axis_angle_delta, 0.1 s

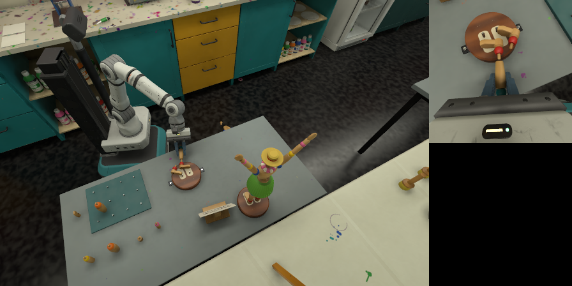R 433 -427 752, 1 -56 -83, -100 -3 1, 22. Base. Camera 525 -1020 1662, 7 57 -82, 99 -11 1

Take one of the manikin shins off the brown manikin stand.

position: 0.0 0.2 0.5; gripper: 0.0
